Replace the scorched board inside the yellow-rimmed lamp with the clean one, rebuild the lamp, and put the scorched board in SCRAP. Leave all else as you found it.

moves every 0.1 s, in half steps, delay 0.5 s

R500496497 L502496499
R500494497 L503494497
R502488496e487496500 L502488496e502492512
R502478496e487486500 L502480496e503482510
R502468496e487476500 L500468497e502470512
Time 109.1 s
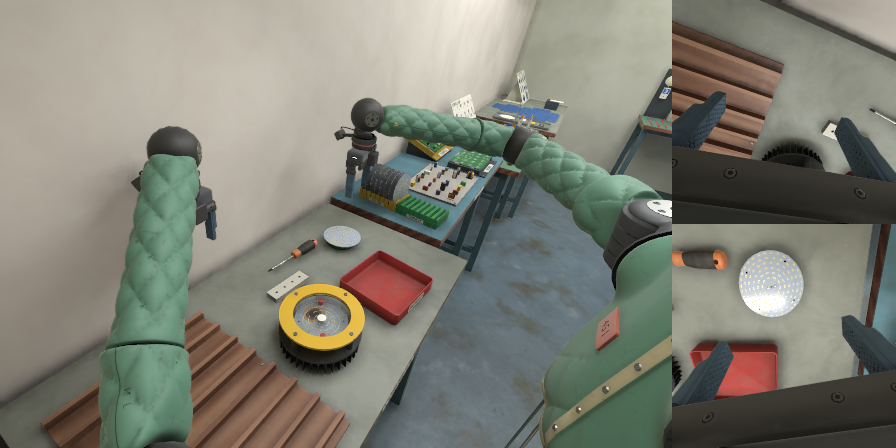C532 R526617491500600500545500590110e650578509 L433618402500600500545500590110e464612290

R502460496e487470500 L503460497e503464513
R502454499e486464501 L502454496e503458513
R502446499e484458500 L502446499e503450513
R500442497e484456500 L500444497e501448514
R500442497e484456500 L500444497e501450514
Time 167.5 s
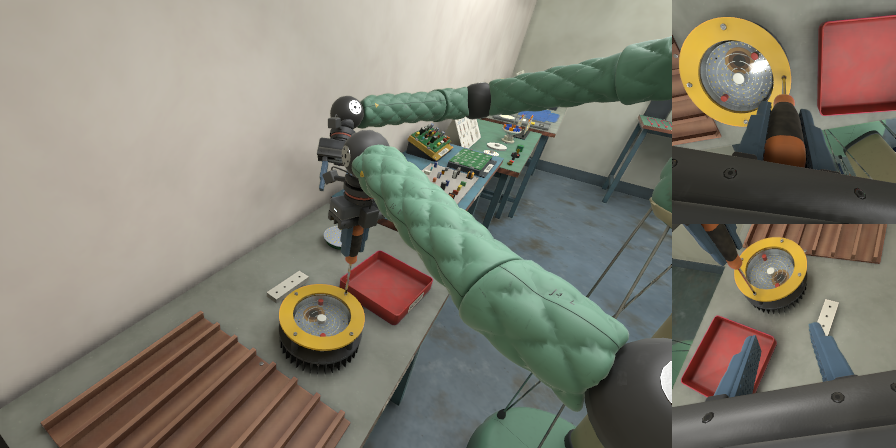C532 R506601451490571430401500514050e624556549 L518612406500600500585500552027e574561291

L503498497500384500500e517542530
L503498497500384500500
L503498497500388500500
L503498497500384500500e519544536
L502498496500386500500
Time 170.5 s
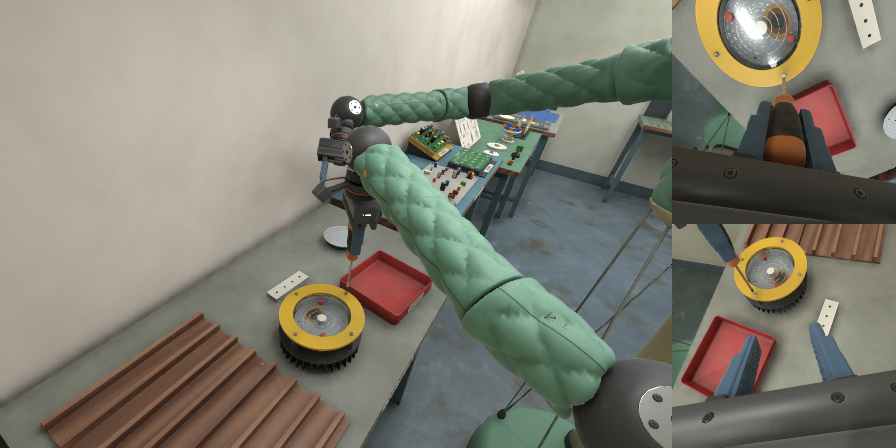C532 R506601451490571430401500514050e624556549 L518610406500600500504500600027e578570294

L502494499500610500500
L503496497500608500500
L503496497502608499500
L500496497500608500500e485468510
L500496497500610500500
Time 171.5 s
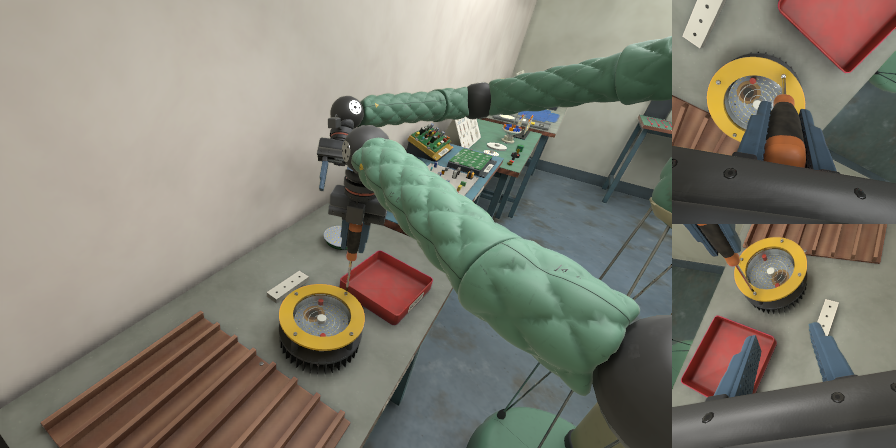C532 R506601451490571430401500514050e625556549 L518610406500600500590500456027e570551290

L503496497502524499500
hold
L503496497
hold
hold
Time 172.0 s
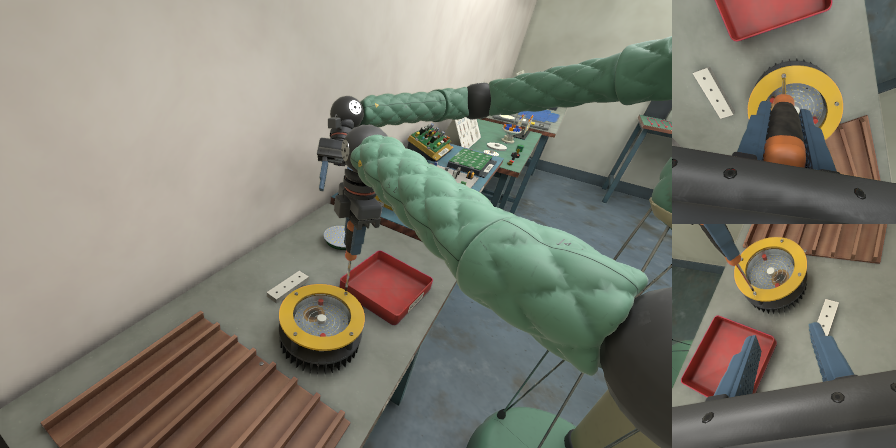C532 R506601451490571430401500514050e625557549 L517610406500600500525500403027e568545290

L503498500
hold
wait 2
L502500496
L502506496
L502510496500498500500
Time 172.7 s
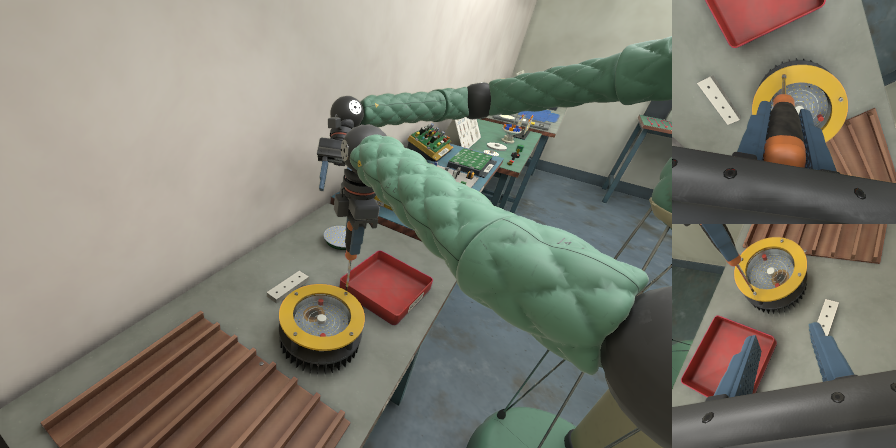C532 R506601451490571430401500514050e625556549 L517610406501600500524500403027e568545290

L502508499501492502500
L502502499501480502500
L503500497500468500500
L503500497500462500500
L503500497500464500500e499506514
L503500497500476500500
hold
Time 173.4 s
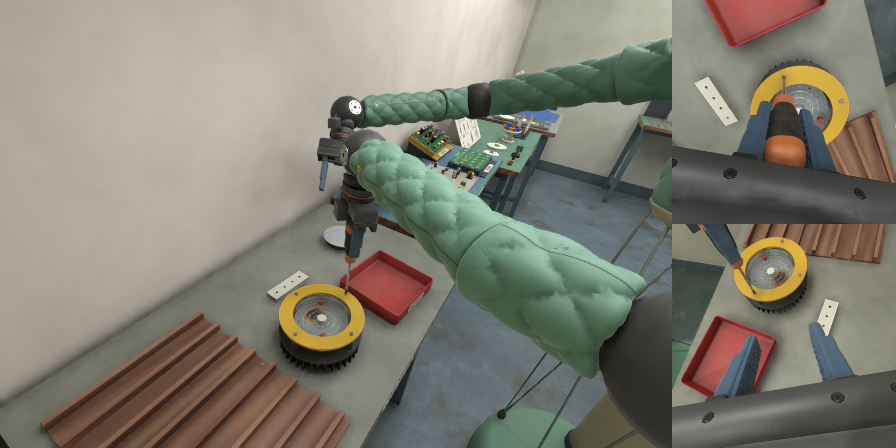C532 R506601451490571430401500514050e625556549 L517612406500600500528500404027e569547290

hold
hold
L503500497500454500500
L503500497500410500500
L503500497500390500500
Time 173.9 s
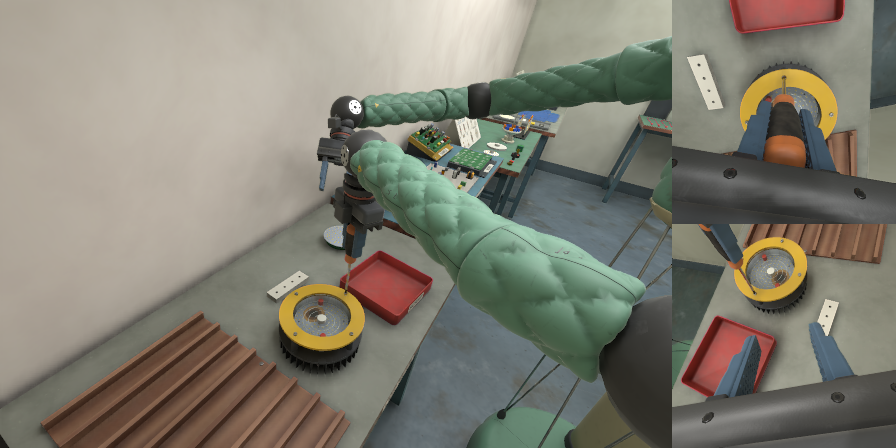C532 R506601451490571430401500514050e624556549 L517612406500600500552500414027e569547290

L503500497500388500500
L506500498500386500500
L506500498500386500500e509534518
L504500499500388500500
L504500499500388500500
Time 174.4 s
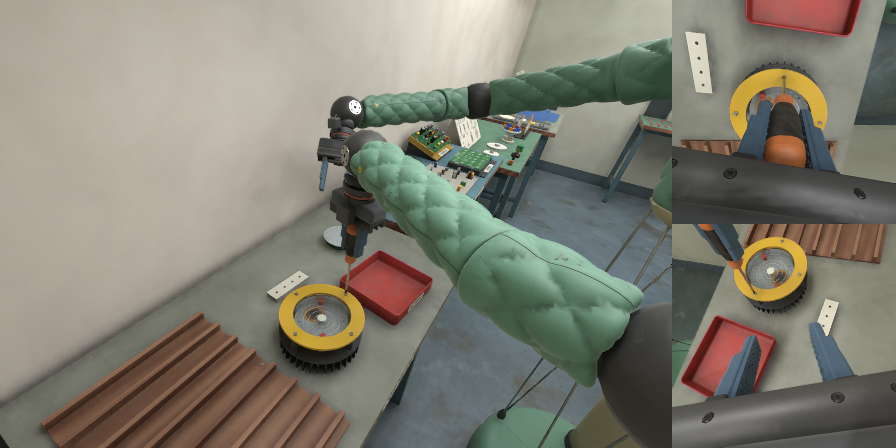C532 R506601451490571430401500514050e624556549 L517612406500600500581500442027e571552290

L504500499500388500500
L504500499502388499500e512538521
L504500499502386499500
L504500499500386500500
L504500499500386500500
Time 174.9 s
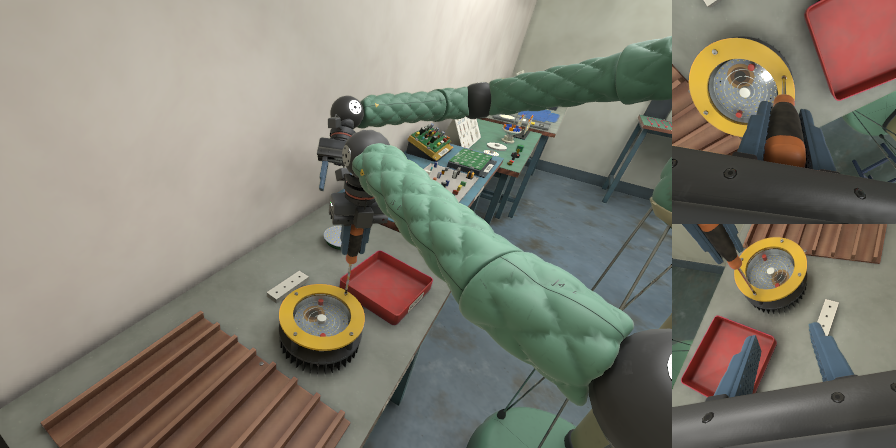C532 R506601451490571430401500514050e624556549 L518612406500600500592500539027e574561291

L502498499502386499500e517542530
L502498499502386499500
L502498499500388500500
L504498499500388500500e519544536
L503498497500388500500
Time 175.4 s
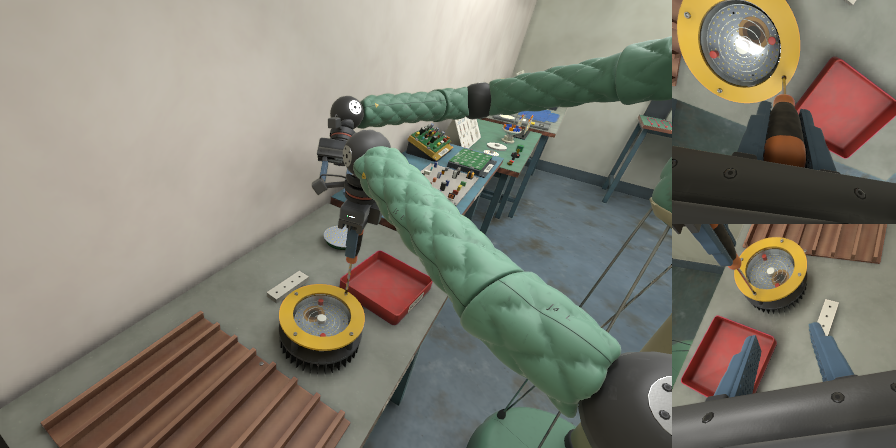C532 R506601451490571430401500514050e624556549 L518612406500600500516500599027e578571295

L502498499500388500500
L503498500500390500500e522542544
L503498500500390500500
L502498499500396500500
L503498497500434500500
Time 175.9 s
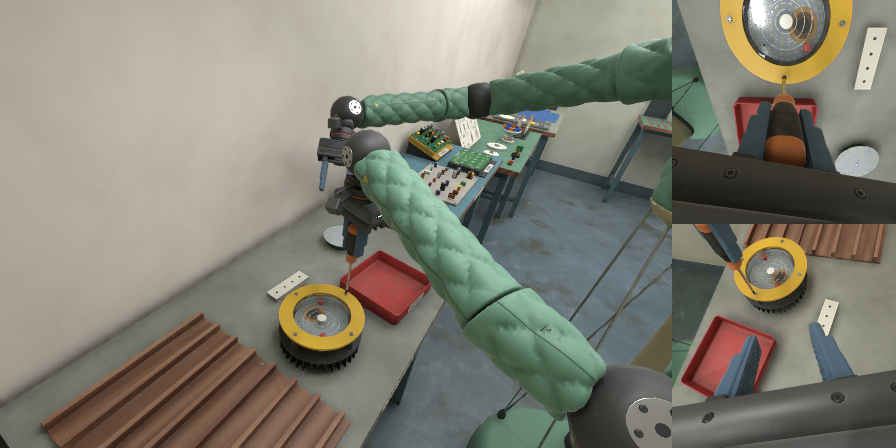C532 R506601451490571430401500514050e624556549 L518612406500600500423500564027e584583300

L503498497500474500500
hold
hold
L503482497e486486509
L504468492500504500500e481480502
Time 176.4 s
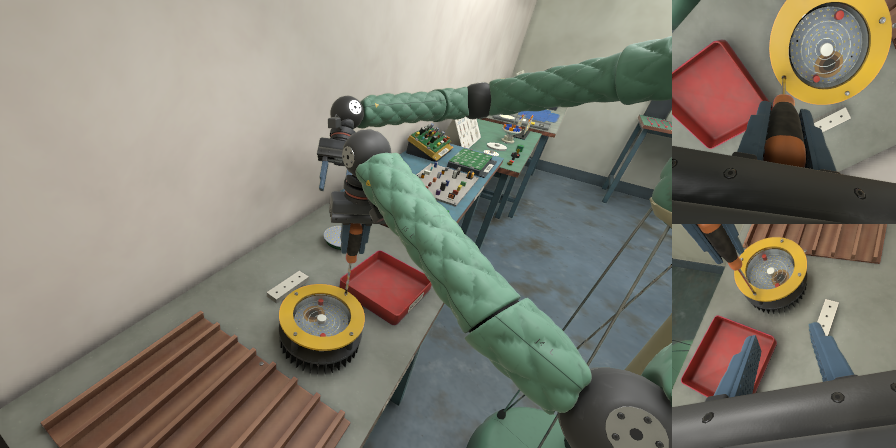C532 R506601451490571430401500514050e624556549 L518612406500600500403500474027e591594309

L505470462500516500500e489480473
L508488427500530500500e501486440
L508498408502538499500e507486422
L507502404500540500500e506478415
L508500408500540500500e496454406
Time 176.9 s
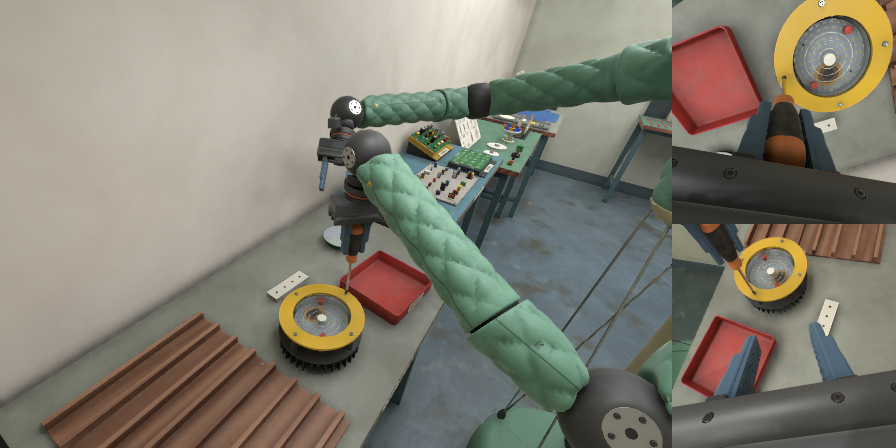C532 R506601451490571430401500514050e624557549 L518611406500600500405500470027e590593308

L507500417500544500500e487430398
L506498447499564498500e475424422
L504498476499588498500e473436457
L503498497502604499500e475452485
L503498500502608499500
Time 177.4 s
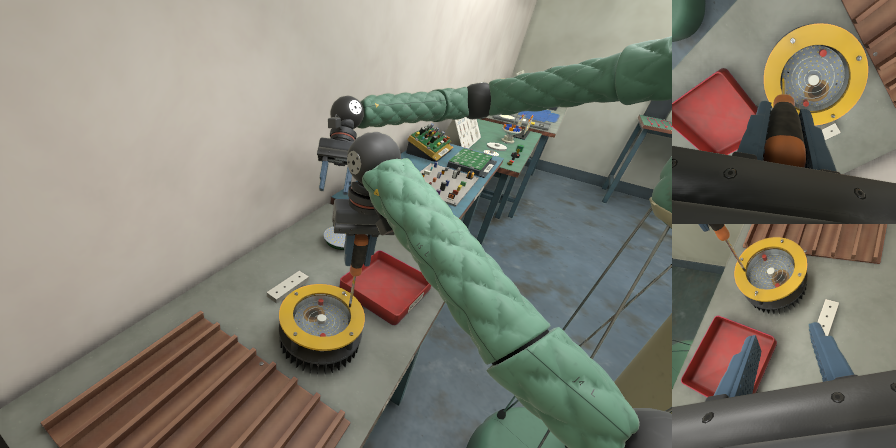C532 R506601450490571430401500514050e624556549 L519609386499600500400499499027e592587285

L503498497500612500500
L502496496500614500500
L502498496502614499500e479460496
L502498496502612499500
L502498496500614500500
